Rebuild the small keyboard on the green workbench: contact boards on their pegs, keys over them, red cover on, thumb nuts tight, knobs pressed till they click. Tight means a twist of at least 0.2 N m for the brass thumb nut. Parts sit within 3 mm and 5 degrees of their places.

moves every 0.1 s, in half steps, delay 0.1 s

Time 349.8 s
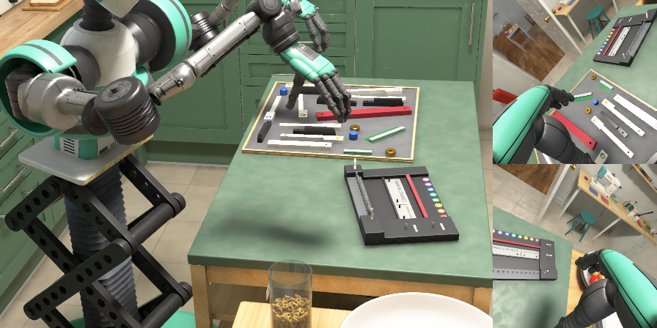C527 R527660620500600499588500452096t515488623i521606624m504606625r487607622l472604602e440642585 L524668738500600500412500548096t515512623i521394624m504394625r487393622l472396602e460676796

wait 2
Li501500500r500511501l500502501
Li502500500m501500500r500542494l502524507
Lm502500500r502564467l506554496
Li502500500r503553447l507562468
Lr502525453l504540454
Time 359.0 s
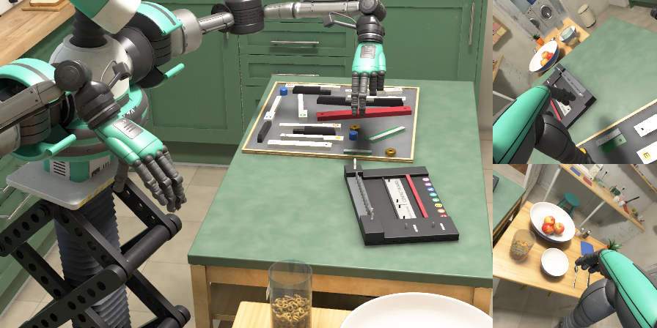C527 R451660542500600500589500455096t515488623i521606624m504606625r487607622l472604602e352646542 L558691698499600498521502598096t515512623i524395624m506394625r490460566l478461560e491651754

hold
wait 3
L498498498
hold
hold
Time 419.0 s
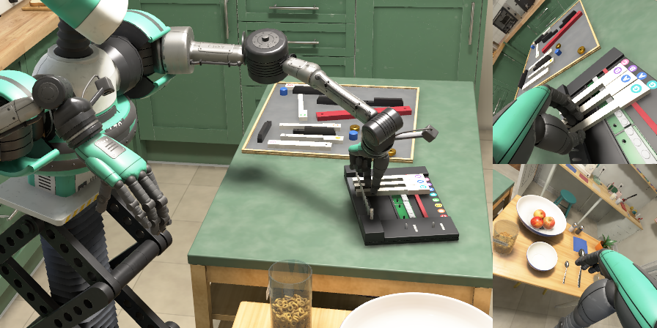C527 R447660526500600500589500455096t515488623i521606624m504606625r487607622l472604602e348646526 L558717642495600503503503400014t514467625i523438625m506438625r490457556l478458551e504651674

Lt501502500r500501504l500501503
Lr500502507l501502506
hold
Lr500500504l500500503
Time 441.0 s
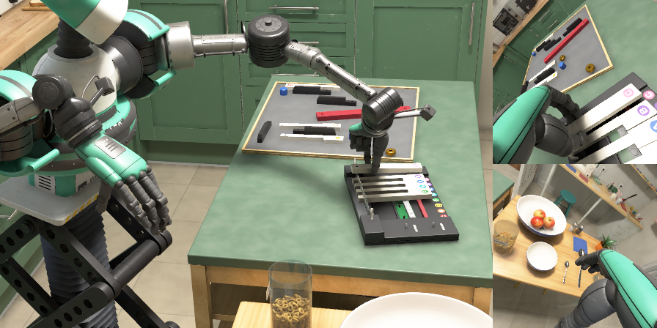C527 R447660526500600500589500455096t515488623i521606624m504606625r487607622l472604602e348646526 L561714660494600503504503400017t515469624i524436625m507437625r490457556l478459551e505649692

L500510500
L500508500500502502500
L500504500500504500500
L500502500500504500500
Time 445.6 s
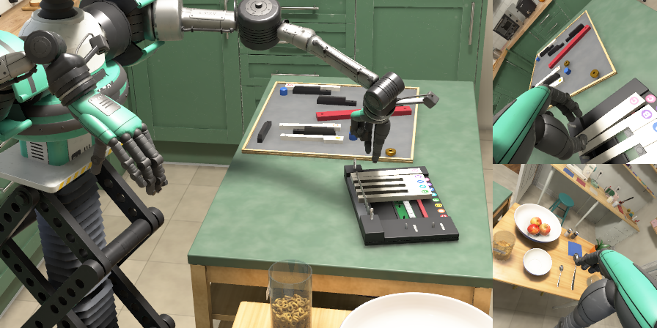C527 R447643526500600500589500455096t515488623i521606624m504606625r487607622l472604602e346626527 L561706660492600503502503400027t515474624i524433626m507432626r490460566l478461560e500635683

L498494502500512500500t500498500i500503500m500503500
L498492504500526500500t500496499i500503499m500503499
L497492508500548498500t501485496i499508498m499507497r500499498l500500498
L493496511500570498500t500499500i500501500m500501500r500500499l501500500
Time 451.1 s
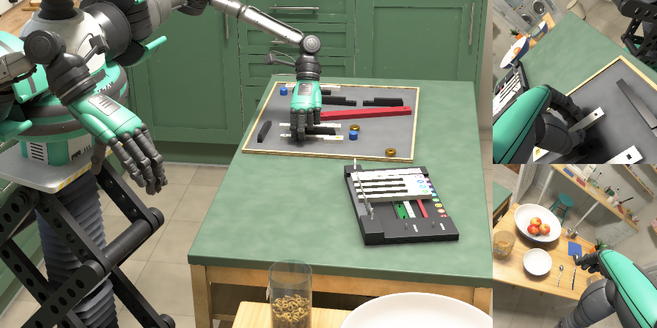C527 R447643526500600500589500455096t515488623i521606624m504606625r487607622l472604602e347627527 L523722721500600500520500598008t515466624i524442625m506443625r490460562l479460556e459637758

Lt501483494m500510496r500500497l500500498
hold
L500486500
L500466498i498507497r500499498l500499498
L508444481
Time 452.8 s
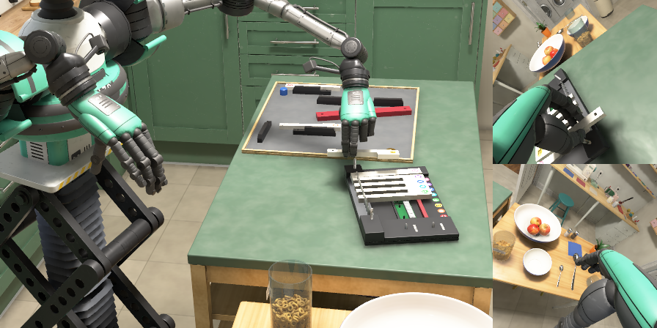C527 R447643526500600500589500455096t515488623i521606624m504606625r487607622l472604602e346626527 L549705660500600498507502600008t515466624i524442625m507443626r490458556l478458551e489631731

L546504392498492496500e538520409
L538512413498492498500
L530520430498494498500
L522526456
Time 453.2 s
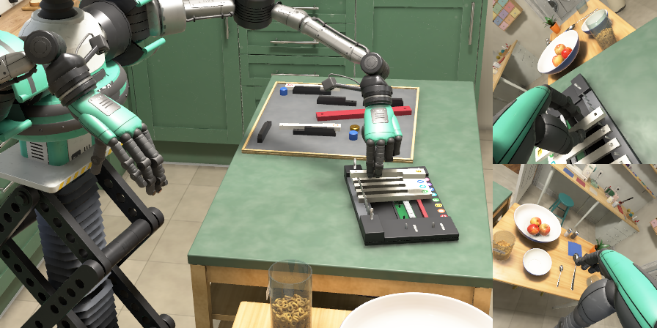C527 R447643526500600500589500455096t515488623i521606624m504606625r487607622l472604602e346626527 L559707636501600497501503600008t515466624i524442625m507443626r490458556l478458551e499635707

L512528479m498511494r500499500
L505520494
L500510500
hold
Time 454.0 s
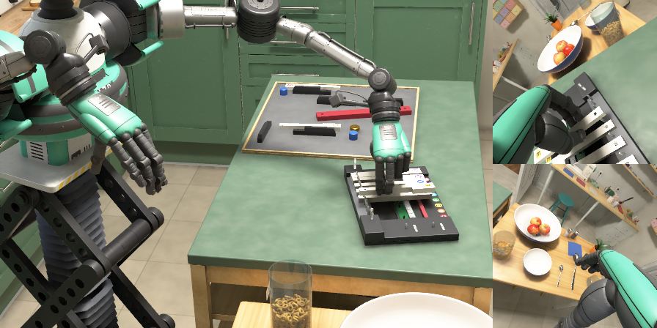C527 R447643526500600500589500455096t515488623i521606624m504606625r487607622l472604602e346626527 L562712631501600497502503600008t515466624i524442625m506444625r490457556l478458551e500638702

L502514500501504510500e501532464
L500512502499500508500
L498510502500500504500
L500506502500498500500
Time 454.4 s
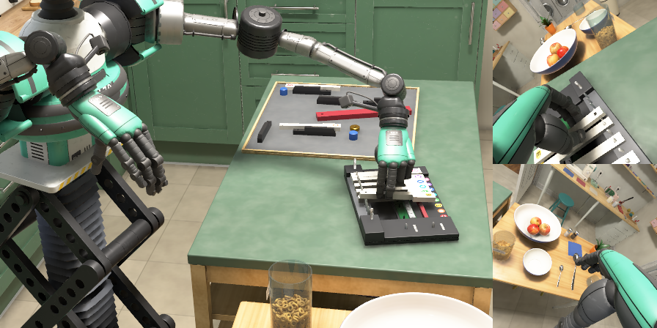C527 R447643526500600500589500455096t515488623i521606624m504606625r487607622l472604602e346626527 L562715631493600497506504600008t515466624i524442625m506444625r490457556l478458551e500644694

L500504500500496500500
hold
hold
Lt500487496i499505498m500508496
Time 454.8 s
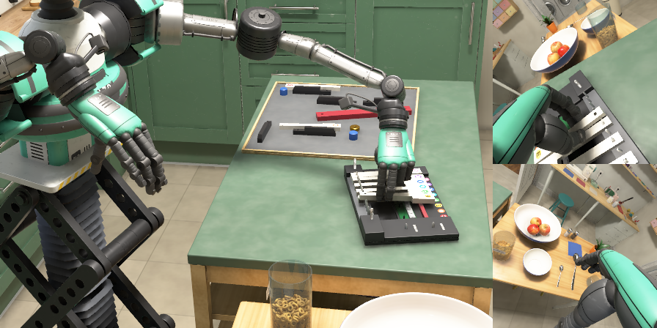C527 R447643526500600500589500455096t515488623i521606624m504606625r487607622l472604602e346626527 L562716632493600497504504600008t515466624i524442625m506444625r490457556l478458551e500645694

Lt500496499i500502500m500503499
Lt500501500i500499500m500499500
Lt500501500i500499500
L500502502t500502500i500498500m500499500
Lt500503500i500498500m500498500
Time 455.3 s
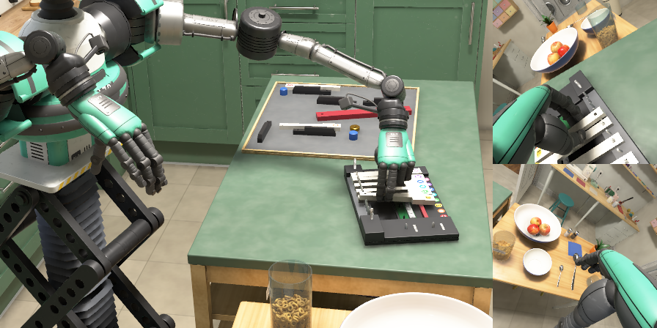C527 R447643526500600500589500455096t515488623i521606624m504606625r487607622l472604602e346626527 L562716631493600497504504600011t515467624i524441626m506442626r490457556l478458551e500645694

Lt500504500i500497500m500498499
Lt500504500m500498499
Lt500504501
Lt500504500
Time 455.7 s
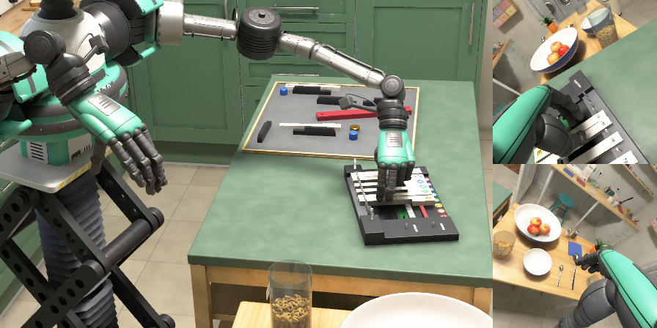C527 R447643526500600500589500455096t515488623i521606624m504606625r487607622l472604602e346626527 L562716632493600497504504600015t515469624i524438626m506440625r490457556l478458551e500645694

hold
hold
L500500500t500503501
hold
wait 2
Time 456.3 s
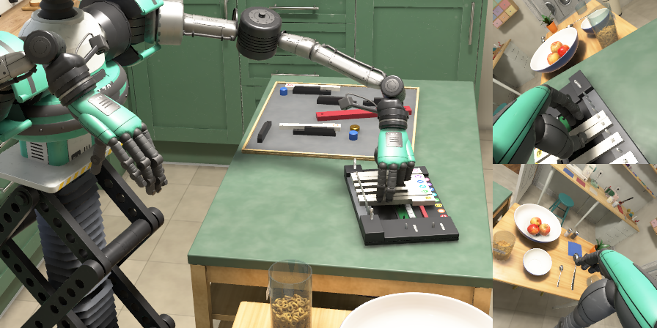C527 R447643526500600500589500455096t515488623i521606624m504606625r487607622l472604602e346626527 L562716631493600497504504600018t515471624i524437626m506439625r490457556l478458551e500645694

L500482502
L497462508t500503501i500499500m500497501r500501502l500501501
L489448533500502500500t500499500m500497500r500502503l501502503
L478452568500502498500r500503504l501502506
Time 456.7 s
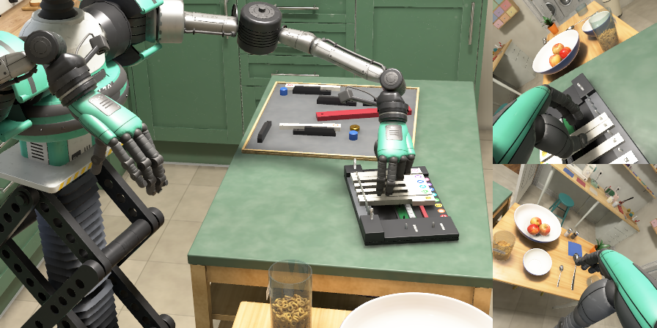C527 R447643526500600500589500455096t515488623i521606624m504606625r487607622l472604602e347626527 L561709634493600497504503600022t515474625i524437626m506437625r490458558l478459552e500641701

L467468601500502498500i500499500r500501506
L459486621500504498500r500500504
L458498627502504498500t500499500r500500502l500500502
L458500627502504498500r500500502l500500502
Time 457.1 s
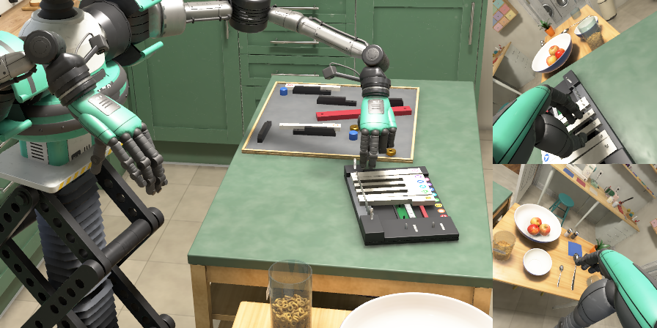C527 R447643526500600500589500455096t515488623i521606624m504606625r487607622l472604602e346626527 L554705655495600497506503600021t515472625i524436626m506436625r490459563l479461557e495637720

L456500629502506500500r500500502e442486589
L456500629500506500500r500500502
L456500629500504500500r500500502l500500501
L456502631502504498500
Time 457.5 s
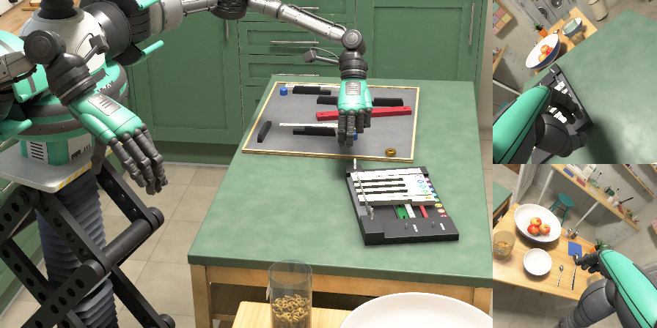C527 R447643526500600500589500455096t515488623i521606624m504606625r487607622l472604602e346626527 L544705685497600498509502600020t515471625i524436626m506436625r490460565l479461559e479635743

L456500631502504498500
L458500629502504500500
L458502629502504500500
L458504627502506498500
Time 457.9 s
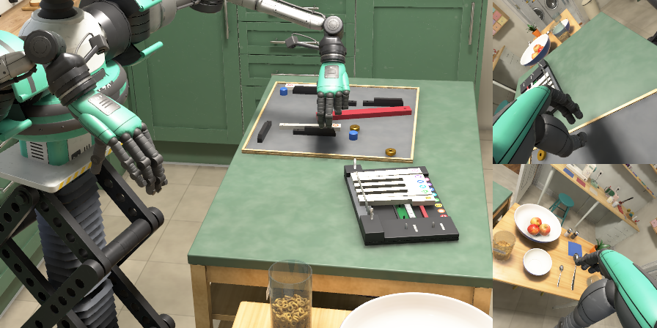C527 R447643526500600500589500455096t515488623i521606624m504606625r487607622l472604602e346626527 L536705708499600499512501599020t515471625i524436626m506436625r490460566l478461560e469634752

L459510617
L465518603500504500500
L472528582
L481534558502502498500
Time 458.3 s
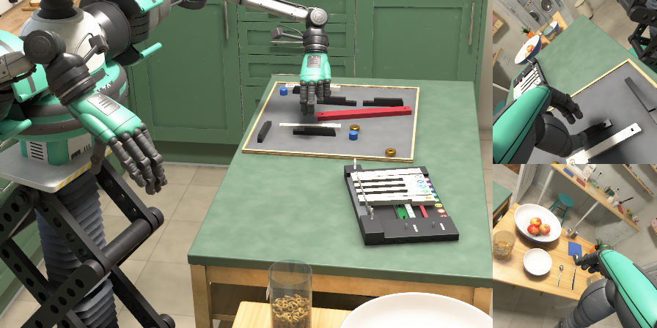C527 R446643526500600500589500455096t515488623i521606624m504606625r487607622l472604602e346626527 L528708732500600499515501599020t515471625i524436626m506436625r490460566l478461560e459633758

L491534533
L497530514
L500518502
hold
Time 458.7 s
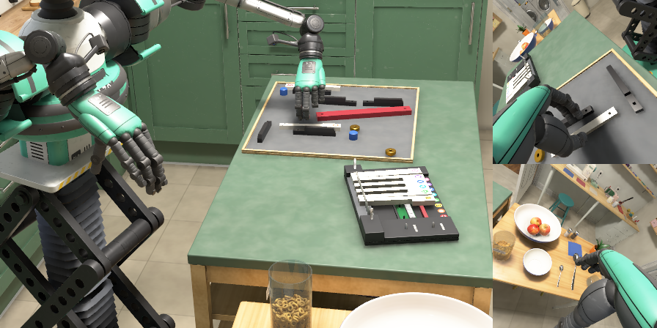C527 R447643526500600500589500455096t515488623i521606624m504606625r487607622l472604602e346626527 L527715738501600500515500599020t515471625i524436626m506436625r490460566l478461560e458633758

hold
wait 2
L488496501e486504505
Re498498502 L476494504e475504512
L474498504500500502500
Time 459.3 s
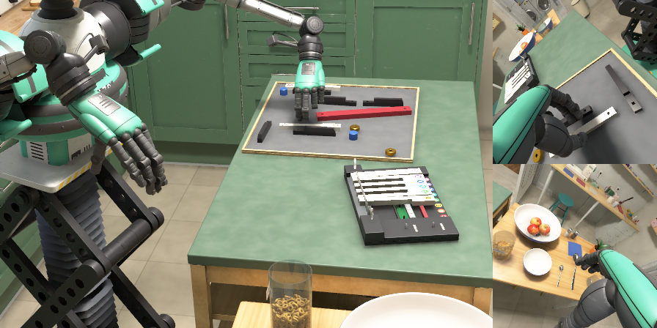C527 R447643526500600500589500455096t515488623i521606624m504606625r487607622l472604602e347627527 L526715738501600500515500599020t515471625i524436626m506436625r490460566l478461560e458634758

L478500502
hold
L496502500
hold
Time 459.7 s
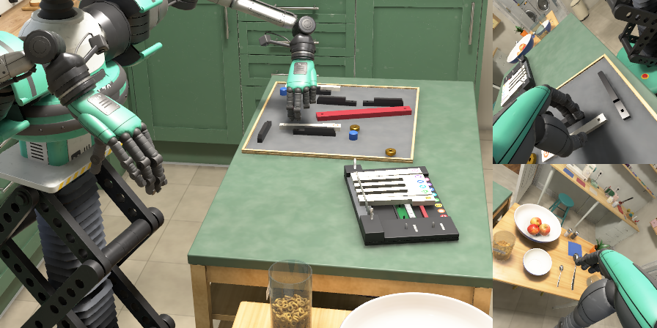C527 R446643526500600500589500455096t515488623i521606624m504606625r487607622l472604602e346626527 L521715739500600500515500599020t515471625i524436626m506436625r490460566l478461560e454634760

L500500500
L500500500
L500512500
L500524500
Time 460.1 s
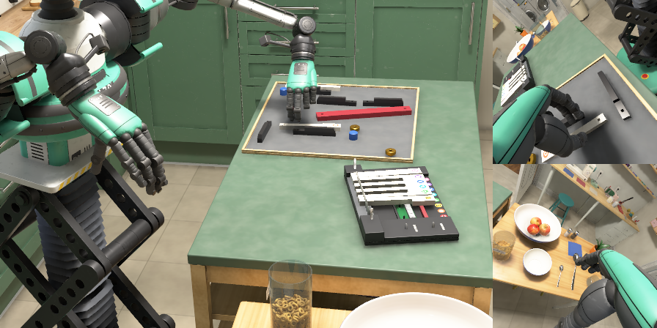C527 R447643526500600500589500455096t515488623i521606624m504606625r487607622l472604602e346626527 L521715739500600500515500599020t515471625i524436626m506436625r490460566l478461560e454634760

L500526500
L500524502
L500518502
L500512500
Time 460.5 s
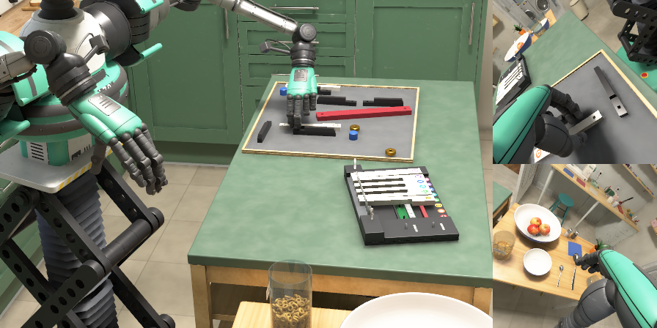C527 R447643526500600500589500455096t515488623i521606624m504606625r487607622l472604602e346626527 L521720739500600500515500599020t515471625i524436626m506436625r490460566l478461560e456634759

hold
hold
L500504500t500496500i500504500m501500502
Lt500494500i500506500m501502502
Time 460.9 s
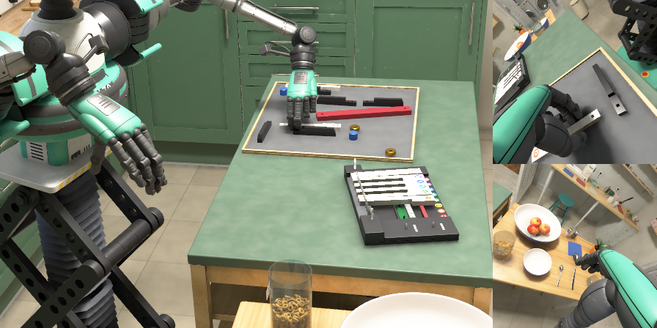C527 R446643526500600500589500455096t515488623i521606624m504606625r487607622l472604602e346626527 L521722739500600500515500599019t515471625i524436626m506438624r490460566l478461560e457634759

Lm500502501
Lt499494500i500506500m500504501
Lt500499500i500506500m500499500
Lt500494498i499503499m500502499
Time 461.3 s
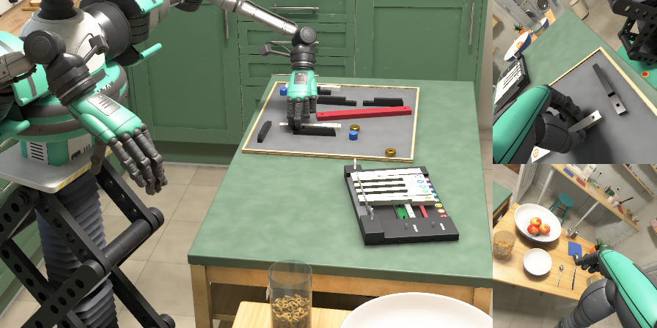C527 R446643526500600500589500455096t515488623i521606624m504606625r487607622l472604602e346626527 L521722739500600500515500599010t515467625i524442626m506441626r490460566l478461560e457634759

Lt501487495i499505497m500504497r500500497l501500498
Lt502481493i498507496m499507497
Li498508496r500500497l501500497
Li498509497m499507497r500500497l501500497
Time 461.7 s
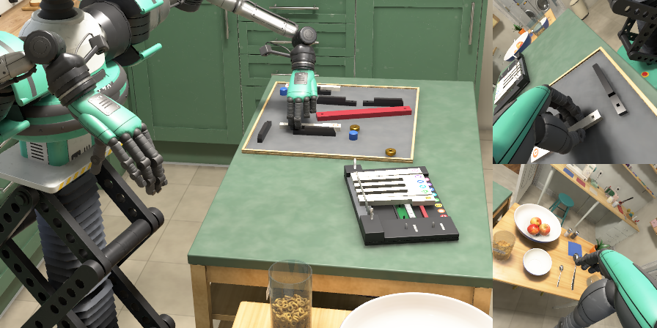C527 R447643526500600500589500455096t515488623i521606624m504606625r487607622l472604602e346626527 L521722739500600500515500599008t515465624i524442625m506441625r490460564l479461558e457634759

Lr500500497
L500502500r500500497l500500498
Lr500500497l500500498
hold
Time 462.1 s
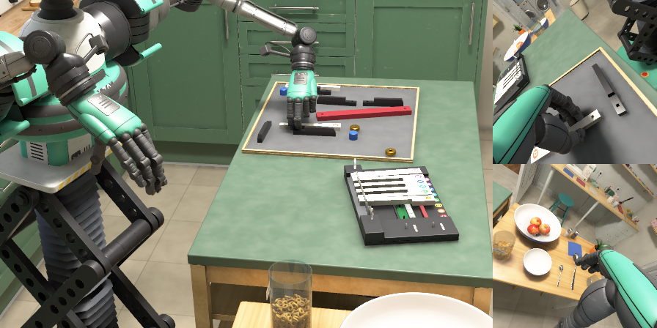C527 R447643526500600500589500455096t515488623i521606624m504606625r487607622l472604602e346626527 L521722739500600500515500599008t515465624i523442625m506442624r490460560l479461555e457634759

Lr500499497l500499498
L500490500
L500470500
L505446484r499499499l500499498
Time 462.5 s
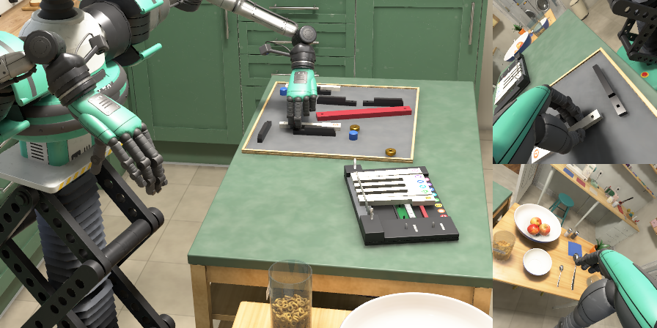C527 R447643526500600500589500455096t515488623i521606624m504606625r487607622l472604602e346626527 L521720739500600500515500599008t515465624i523442625m506441625r491459558l479460553e456634759

L514428461500498500500
L525434428
L535454401498496500500r500499499l500499499
L541476383498496500500
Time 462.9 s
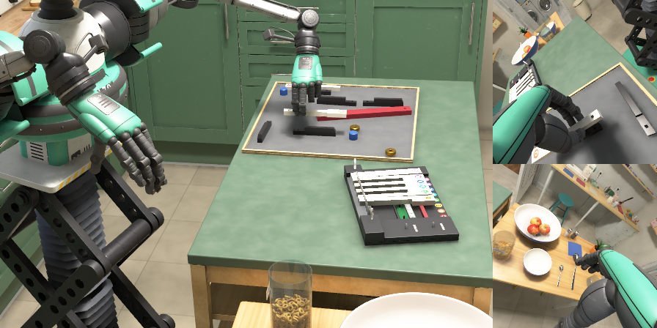C527 R446643526500600500589500455096t515488623i521606624m504606625r487607622l472604602e346626527 L526707725500600500514500599008t515465624i523442625m506441625r490458557l478459551e456633759

L543490377498494500500
L543498375498494498500
L543498375498494498500
L541498375
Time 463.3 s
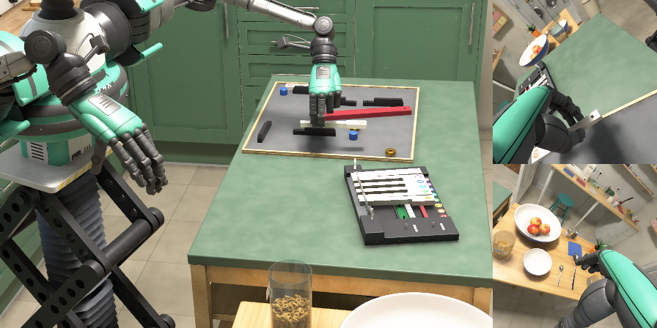C527 R447643526500600500589500455096t515488623i521606624m504606625r487607622l472604602e346626527 L535705699500600499510501600008t515465624i523442625m506441625r490458556l478458551e467634753

L541500377498496498500
L543500377498494498500e565502444
L543500377498494498500e566498436
L543498375498494498500
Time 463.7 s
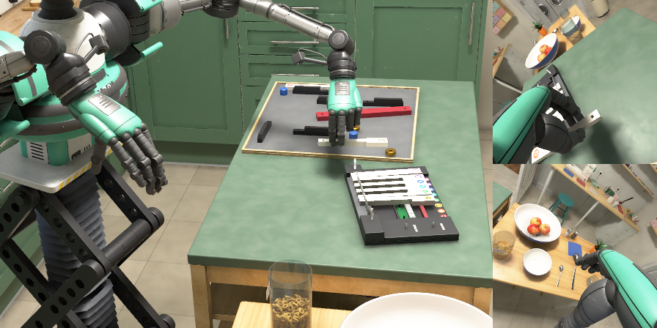C527 R447643526500600500589500455096t515488623i521606624m504606625r487607622l472604602e346626527 L543705676500600498507501600008t515465624i523442625m506441625r490458556l478458551e478635744

L541500375498494498500
L543498375
L543500379498496498500
L540502387496494498500
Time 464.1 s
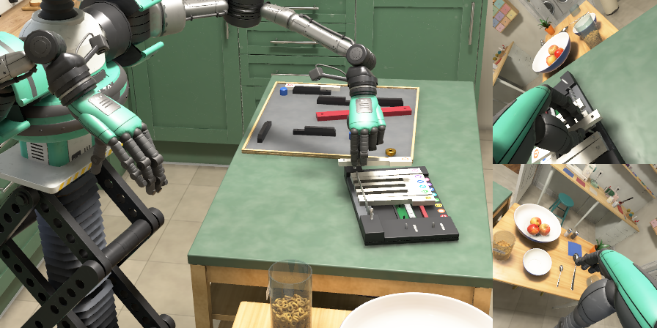C527 R447643526500600500589500455096t515488623i521606624m504606625r487607622l472604602e346626527 L552705649501600498504502600008t515465624i523442625m506441625r490458556l478458551e491636727

L535506397e530506408
L530512414498496496500
L524518434
L516526459500498498500
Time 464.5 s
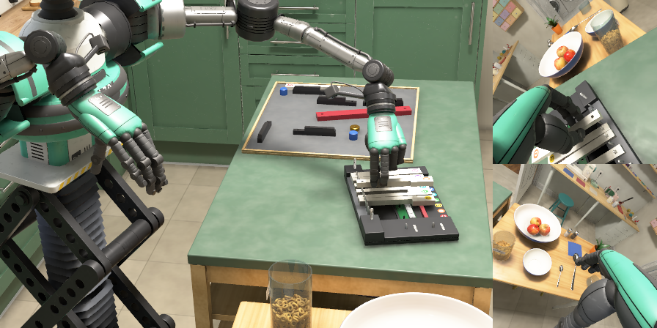C527 R447643526500600500589500455096t515488623i521606624m504606625r487607622l472604602e346626527 L559707628502600496501504600008t515465624i523442625m506441625r490458556l478458551e499638707

L510528481
L504520496
hold
L500500502
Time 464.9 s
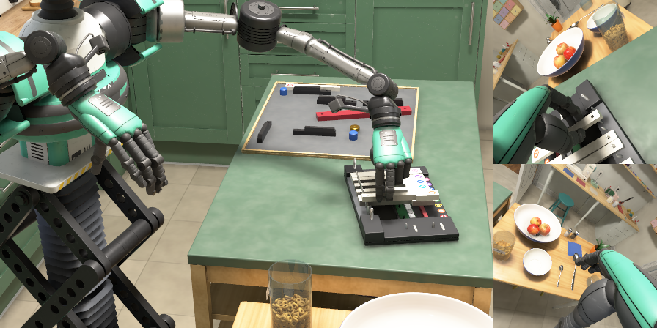C527 R447643526500600500589500455096t515488623i521606624m504606625r487607622l472604602e346626527 L560712624502600497500503600008t515465624i523442625m506441625r490458556l478458551e500642699

hold
hold
L502502500502500504500
L502506500501504510500
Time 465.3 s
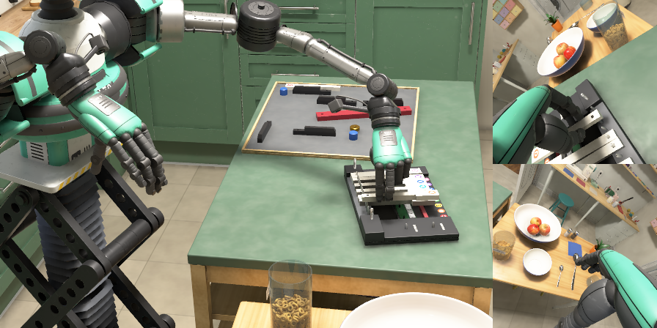C527 R447643526500600500589500455096t515488623i521606624m504606625r487607622l472604602e346626527 L560712625502600497500503600008t515465624i523442625m506441625r490458556l478458551e500642700

L500510500501504512500t501484494i498510496r500499500
L500512500501502510500
L500512500
L500514500
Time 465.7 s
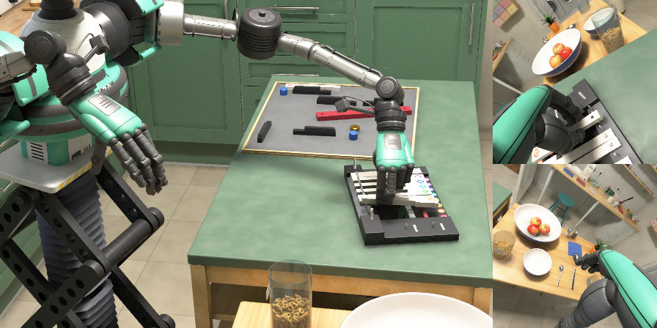C527 R447643526500600500589500455096t515488623i521606624m504606625r487607622l472604602e346626527 L560714624494600497502503600008t515465624i523442625m506441625r490457556l478458551e500645694

L500512502500496498500
L500508504500492498500
L500504504
hold
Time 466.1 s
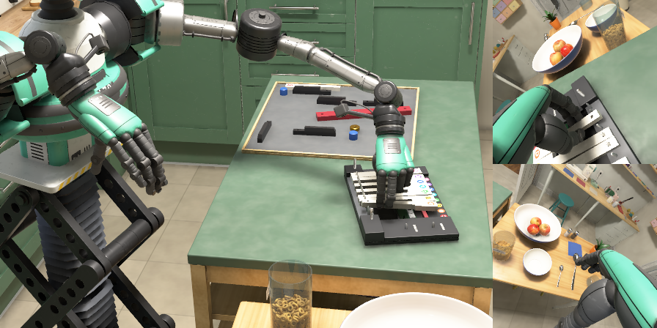C527 R447643526500600500589500455096t515488623i521606624m504606625r487607622l472604602e346626527 L560716625495600497499503600008t515465624i523442625m506441625r490457556l478458551e499646694

hold
hold
Lt501490497i499506498m500505498
Lt500498500i500501500m500501500
L500500500500498500500t500501500i500499500m500499500
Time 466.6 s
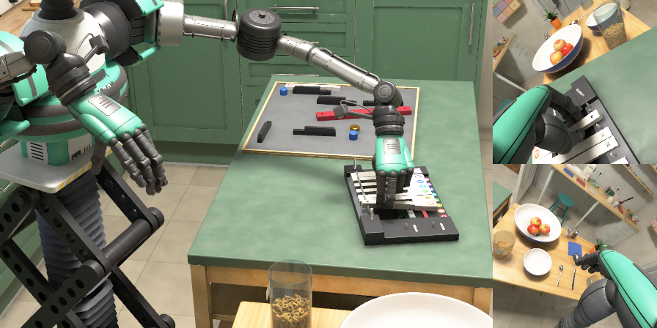C527 R447643526500600500589500455096t515488623i521606624m504606625r487607622l472604602e346626527 L560716625495600497498503600008t515465624i523442625m506441625r490457556l478458551e499646695

Lt500501500i500499500m500498500
Lt500501500i500498500m500498500
Lt500501500i500498500m500498500
L500498500
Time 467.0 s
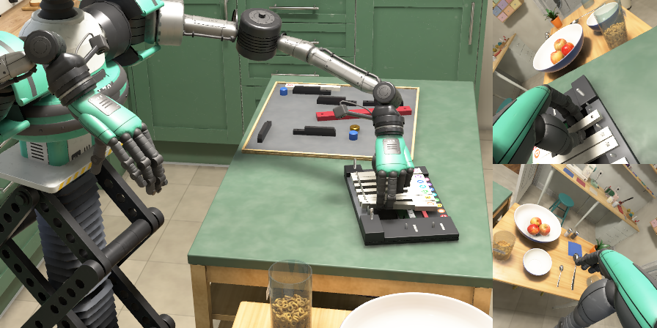C527 R447643526500600500589500455096t515488623i521606624m504606625r487607622l472604602e346626527 L560717625495600497498503600013t515467624i523439626m506439625r490457556l478458551e499646695

Lt500501500r500501501l500500501
Lt500501500i500499500r500502503l500502504
Lt500501500r500503505l500501503
Lm500499500r500502506l500501504
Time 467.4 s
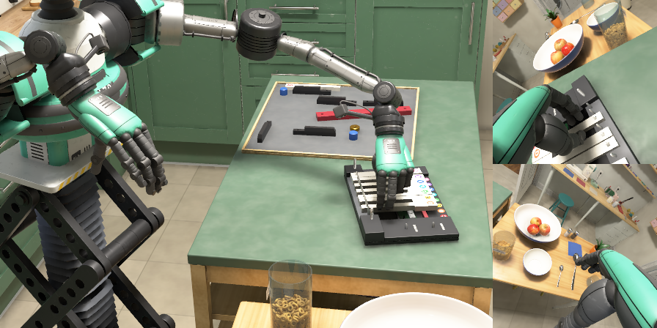C527 R447643526500600500589500455096t515488623i521606624m504606625r487607622l472604602e346626527 L560716625495600497498503600015t514468624i523438625m506438625r490458558l478459553e499646695

Lr500500504
Lr500500504l501502504
Lt501501500r500500502
Lr500500502l501501503
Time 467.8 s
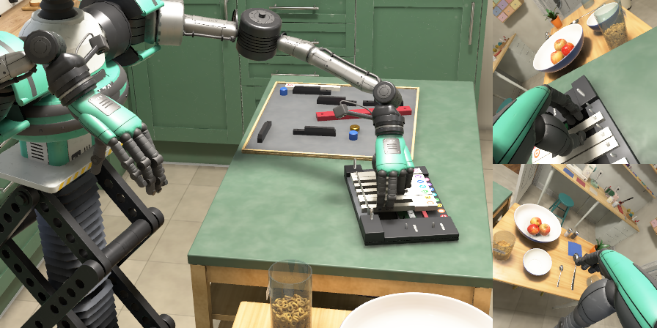C527 R447643526500600500589500455096t515488623i521606624m504606625r487607622l472604602e346626527 L560716625495600497498503600016t514468624i523438626m506437625r490460564l478460557e499646695

L500494500r500500502
L500476500l500500502
L499458510500496500500t500502500i501498500m501498500l500500501
L497448536500484500500e498458566
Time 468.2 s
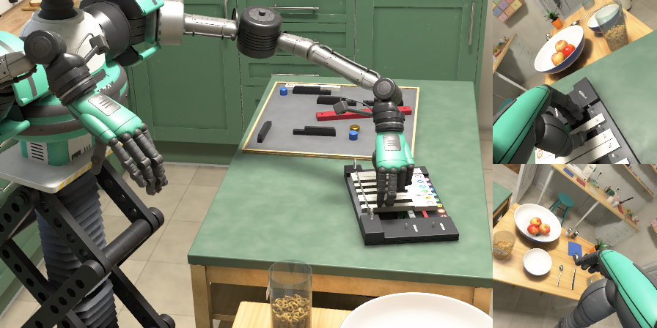C527 R447643526500600500589500455096t515488623i521606624m504606625r487607622l472604602e346626527 L560713625495600497497503600017t515469624i523438626m506437625r490460566l479461559e500645696

L494452566500472500500t500501500e487452597
L492470594500458500500e476458614
L492488610500450498500
L490498616500448500500
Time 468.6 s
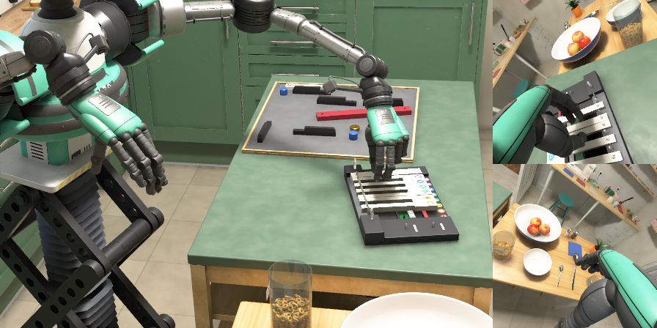C527 R447643526500600500589500455096t515488623i521606624m504606625r487607622l472604602e346626527 L559706643497600497468502595020t515471624i524436626m507435625r490460566l479461560e495634721

L490498612500450500500
L490500612500448500500
L488500611500448500500
L488498611500448500500
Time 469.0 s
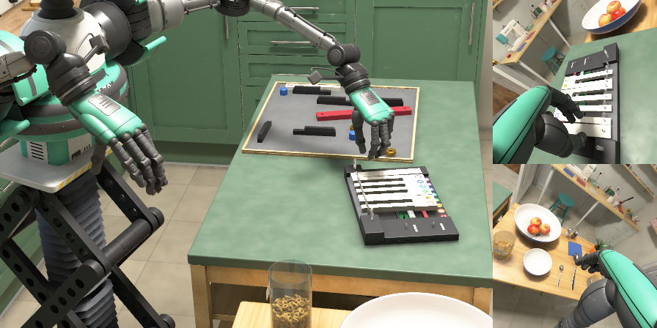C527 R447643526500600500589500455096t515488623i521606624m504606625r487607622l472604602e346626527 L557706664499600496439503579020t515471624i524436626m507435625r490460566l479461560e486632736

L490498612502448502500
L490500614502448502500
L490500614502448500500
L490500614502448500500
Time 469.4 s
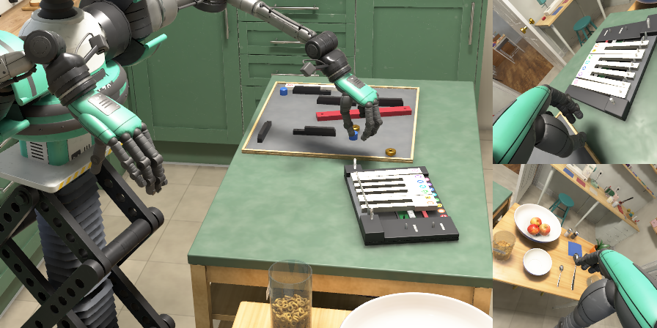C527 R447643526500600500589500455096t515488623i521606624m504606625r487607622l472604602e346626527 L555705688500600496414502550020t515471624i524436626m507435625r490460566l479461560e471633750

L490500614502448502500e441516531
L490500614502448502500e443518527
L490500612502448500500e448520521
L490500612502446500500
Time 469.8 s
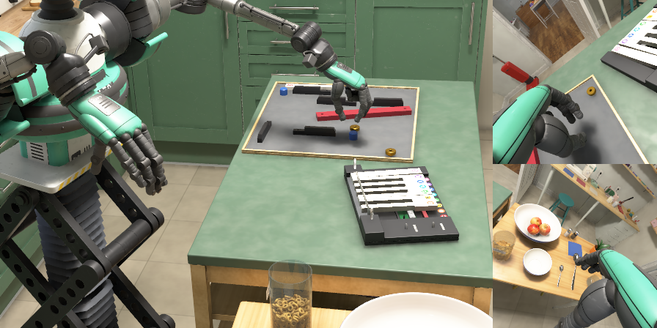C527 R447643526500600500589500455096t515488623i521606624m504606625r487607622l472604602e346626527 L553705712501600497401502514020t515471624i524436626m507435625r490460566l479461560e458637758

L490500612502446502500
L492500614502448502500
L492500614502448500500
L490500612502448500500
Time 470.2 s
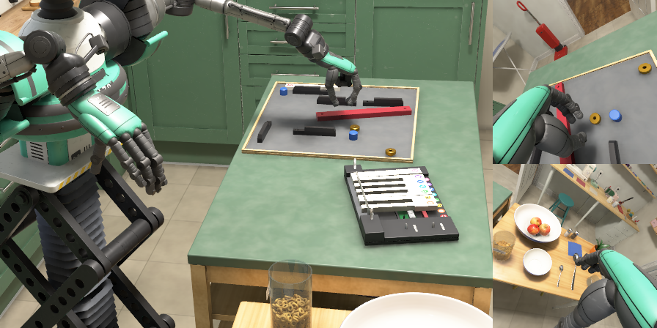C527 R447643526500600500589500455096t515488623i521606624m504606625r487607622l472604602e346626527 L551705736502600498403501475020t515471624i524436626m507435625r490460566l479461560e449639761

L490500612502448502500e486508503
L492500612502448502500e496510500
L492500614502448502500
L490500614502448502500
